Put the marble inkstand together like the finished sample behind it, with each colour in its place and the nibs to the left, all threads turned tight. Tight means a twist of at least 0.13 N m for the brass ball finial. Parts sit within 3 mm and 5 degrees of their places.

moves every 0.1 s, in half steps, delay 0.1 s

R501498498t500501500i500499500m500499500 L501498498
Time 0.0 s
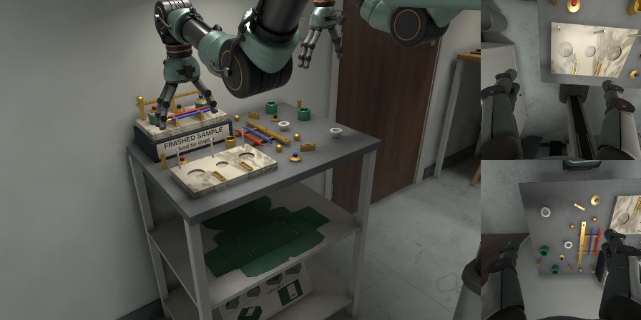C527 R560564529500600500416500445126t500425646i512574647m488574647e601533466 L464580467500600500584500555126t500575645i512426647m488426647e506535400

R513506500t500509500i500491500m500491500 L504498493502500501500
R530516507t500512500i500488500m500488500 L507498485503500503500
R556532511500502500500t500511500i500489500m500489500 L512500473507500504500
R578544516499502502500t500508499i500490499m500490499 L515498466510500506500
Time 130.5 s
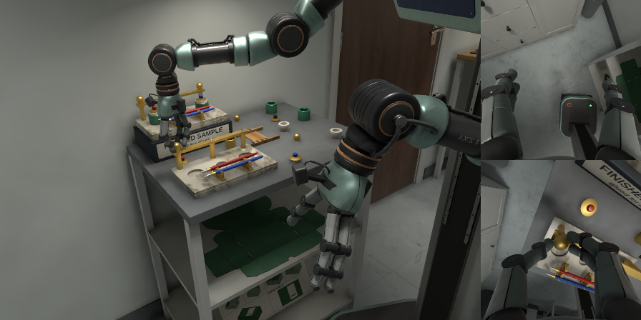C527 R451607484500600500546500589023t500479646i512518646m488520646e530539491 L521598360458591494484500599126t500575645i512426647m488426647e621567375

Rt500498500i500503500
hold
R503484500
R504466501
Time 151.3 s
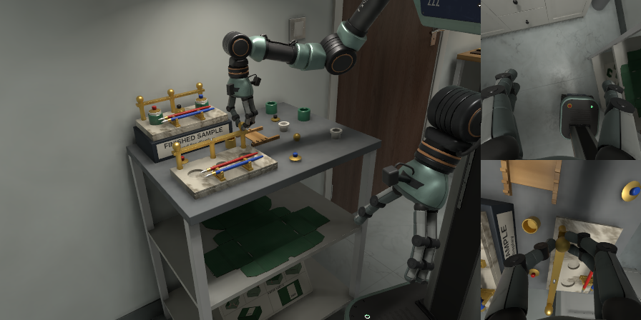C527 R497607514500600500562500422014t500485645i512514646m488517646e573563534 L556605368460591488471500596126t500575645i512426647m488426647e653575396

R503498500500616500500
R503498500500618500500t500513494i500490496m500487495
R503496500501620498500t500514494i500489496m500486495
R502496501503618500500
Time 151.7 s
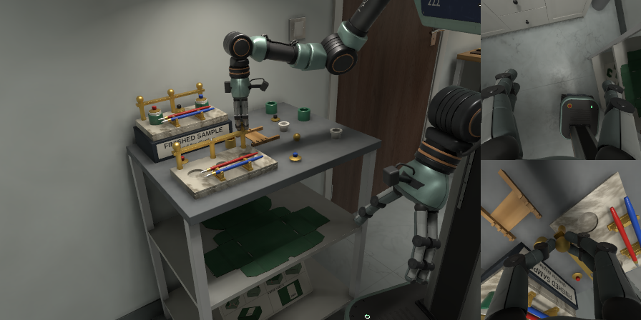C527 R498607514500600500486500401014t500485645i512514646m488517646e573563534 L556605368460591488471500596126t500575645i512426647m488426647e653575396

R502498501502618501500
R502496501502616501500
R502496501500620500500
R500498503500620500500
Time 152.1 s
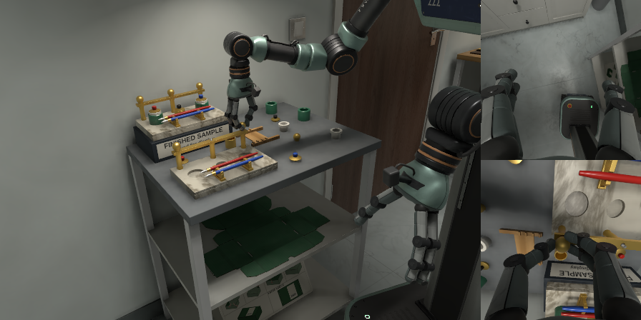C527 R498607513500600500418500443013t500485645i512513646m488517646e573563534 L556605368460591488471500596126t500575645i512426647m488426647e653575396

R502498504500618500500
R502498504502620501500
R502498504502618501500
R505498504500618500500
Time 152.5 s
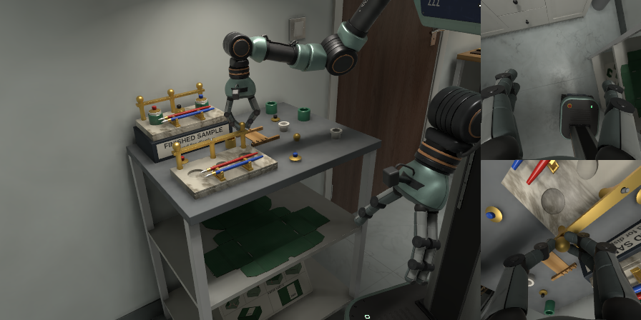C527 R497607513500600500402500522013t500485645i512513646m488517646e573563533 L556605368460591488471500596126t500575645i512426647m488426647e653575396

R505498504500620500500
R505498504501618498500
R505498504501616498500
R505498504501620498500
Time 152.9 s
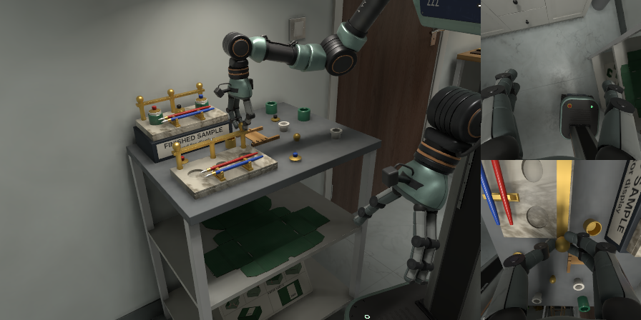C527 R497607512500600500450500586013t500485645i512513646m488517646e573563533 L555605368460591488471500596126t500575645i512426647m488426647e653575396

R505498504500620500500
R506498502500618500500
R506498502501616498500
R506498502501616498500
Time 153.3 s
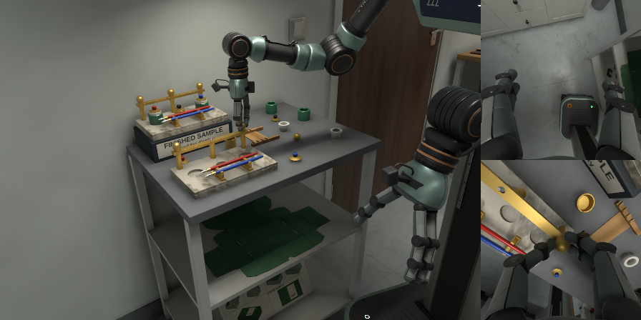C527 R496607513499600499521501598013t500484645i512513646m488516646e573563533 L555605368460591488471500596126t500575645i512426647m488426647e653575396

R506498502500620500500i500491496
R507496501500596500500t500507497i500495498m500493497
R506496500500554500500t500501500i500500501m500499500
R506498500501520498500t500499500i500502500m500502500
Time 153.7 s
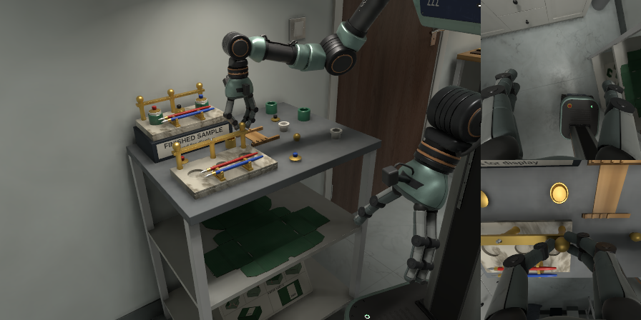C527 R496607513499600500583501556014t500484645i512513646m488516646e573563533 L555605368460591488471500596126t500575645i512426647m488426647e653575396

Rt500498500i500503500m500503500
Rt500497500i500504500m500504500
R504498498500500500500t500496500i500507500m500504500
Rt500495500
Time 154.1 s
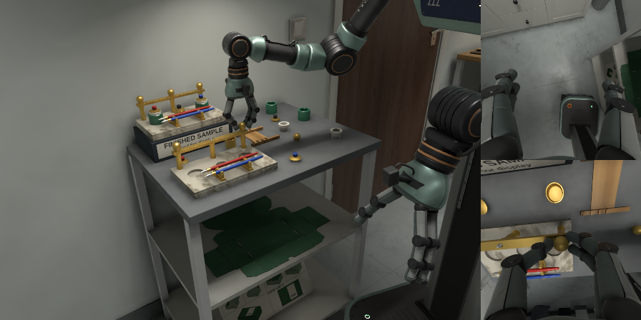C527 R497607513500600500587500548021t500480645i512516646m488519646e573563533 L556605368460591488471500596126t500575645i512426647m488426647e653575396

Rt500497500i500505500m500502500
R501498498500476500500
R501498498500430500500m500501500
R503496500500396500500
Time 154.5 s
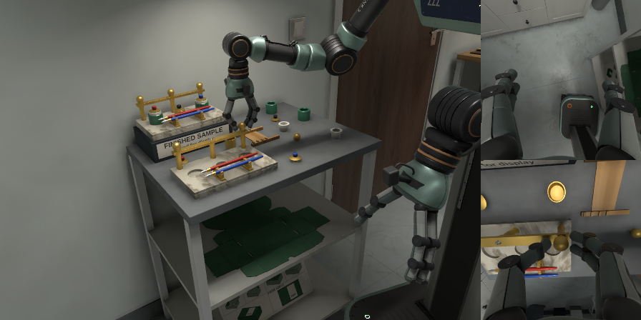C527 R497607513500600500582500558029t500476645i512522646m488522646e573563533 L556605368460591488471500596126t500575645i512426647m488426647e653575396

R504496501500384500500
R506498500500382500500
R504498498498378499500
R504498498498380499500
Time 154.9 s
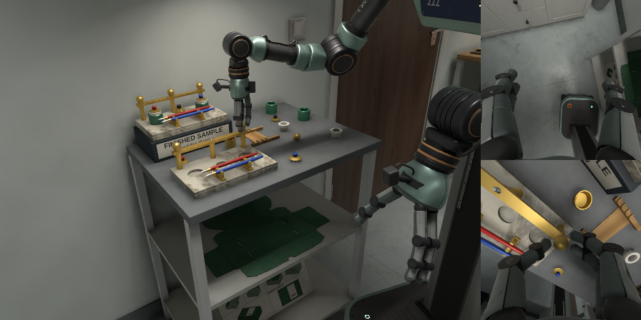C527 R497607513500600500514500599029t500476646i512522646m488522647e573563533 L556605368460591488471500596126t500575645i512426647m488426647e653575396

R504498501499380502500
R504498501499382502500
R504498501500380500500
R504498501500378500500
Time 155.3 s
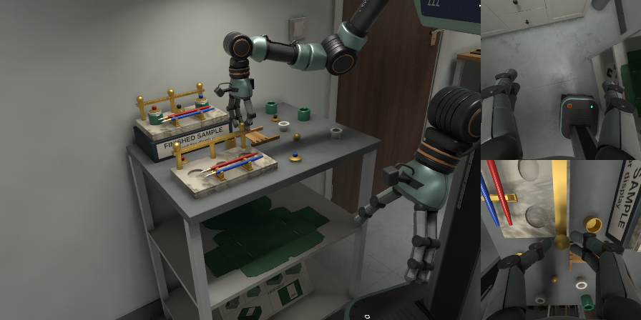C527 R498607513500600500436500577029t500476646i512522646m488522647e573563534 L556605368460591488471500596126t500575645i512426647m488426647e653575396

R503498503500380500500
R502498501500380500500
R502498501500382500500
R502498501500380500500
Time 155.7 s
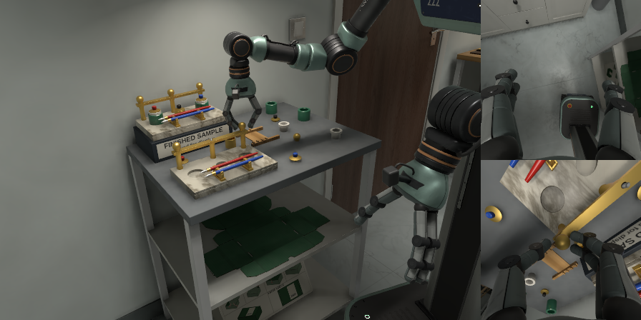C527 R498607514500600500400500504029t500476646i512522646m488522647e573563534 L556605368460591488471500596126t500575645i512426647m488426647e653575396

R502498501500380500500
R502498501500380500500
R502498501500380500500
R502498501500380500500
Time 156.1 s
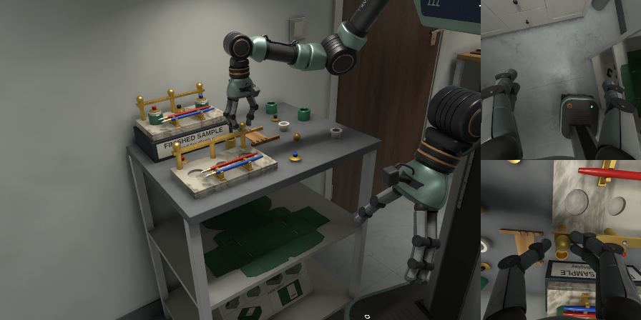C527 R498607514500600500423500437029t500476646i512522646m488522647e573563534 L556605368460591488471500596126t500575645i512426647m488426647e653575396

R500498500500382500500
R500498500500380500500
R500496500500382500500
R500496500500380500500
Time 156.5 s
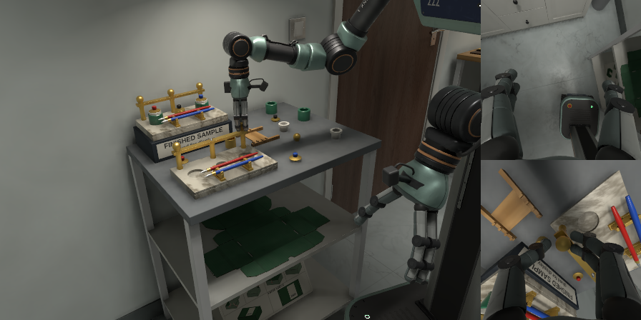C527 R497607514500600500507500400029t500476646i512522646m488522647e573563534 L556605368460591488471500596126t500575645i512426647m488426647e653575396

R500498497500382500500
R500498497500380500500t500505500i500496500m500495500
R500498497500382500500
R501496498500382500500t500505500
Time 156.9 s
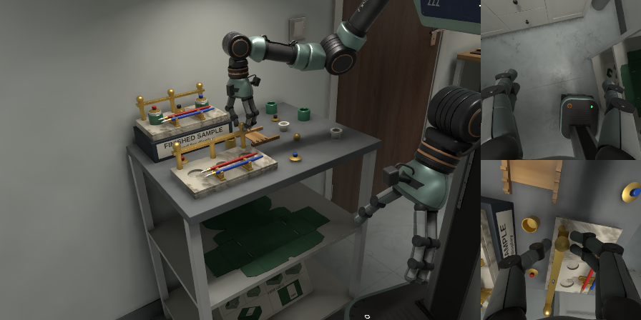C527 R497607514500600500578500437025t500478646i512521646m488521647e573563534 L556605368460591488471500596126t500575645i512426647m488426647e653575396

R503498497500378500500t500505500i500496500m500495500
R503498497500404500500t500505500i500496500m500495500
Rt500500499i500496500m500501500
R503498500500516500500t500499500i500496501m500501500
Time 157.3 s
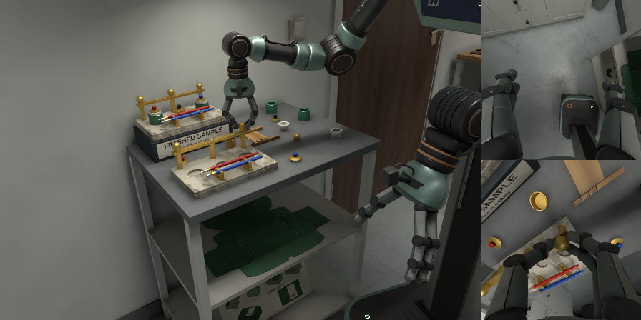C527 R497607513500600500600500500017t500482646i512517646m488516647e572563533 L556605368460591488471500596126t500575645i512426647m488426647e653575396

R503498503500570500500t500504499i500499500m500497499
R503496503499606502500t500511497i500495498m500492498
R503498503500616500500t500516494i500493496m500489496
R504498501500616500500t500515494i500492497m500488496
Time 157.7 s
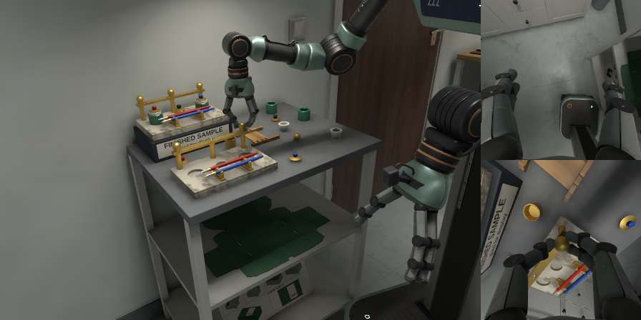C527 R497607514500600500590500456015t500483646i512514646m488516647e573563534 L556605368460591488471500596126t500575645i512426647m488426647e653575396

R504496501500618500500t500512495i500494497m500489496
R504496501502620501500t500511496i500494498
R503496500502618501500t500512495i500493497m500488496
R503496500500618500500t500511496i500494498m500489497
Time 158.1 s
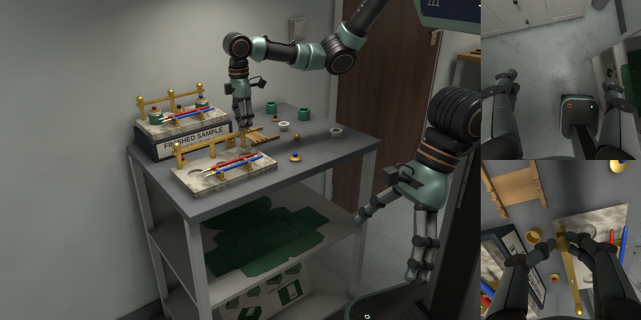C527 R497607514500600500528500404014t500485645i512514646m488516647e573563534 L556605368460591488471500596126t500575645i512426647m488426647e653575396

R503496500500618500500t500512495i500493497m500488496
R503496500500616500500t500514494i500491496m500487495
R503496500500618500500t500515493i500490496m500485494
R503496500500618500500
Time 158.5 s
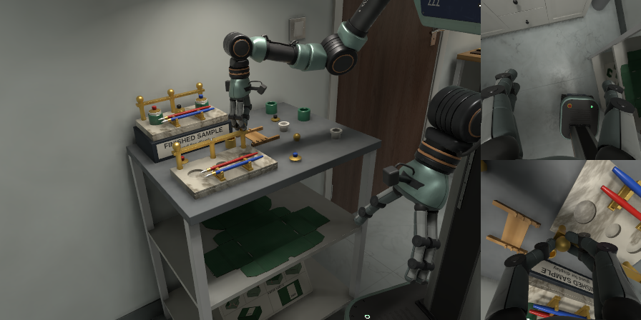C527 R498607514500600500449500414014t500485645i512514646m488516647e573563534 L556605368460591488471500596126t500575645i512426647m488426647e653575396

R502496501500620500500
R502496501500618500500
R502496501502618501500
R503496503503620500500
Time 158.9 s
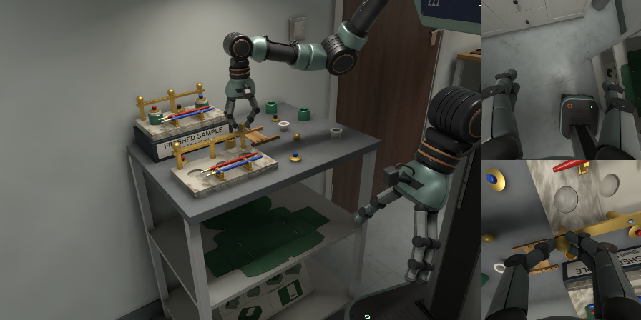C527 R498607513500600499402500479013t500485645i512514646m488516647e573563534 L556605368460591488471500596126t500575645i512426647m488426647e653575396

R503496503500618500500
R503496503500620500500
R503496503500618500500
R503496503501618498500
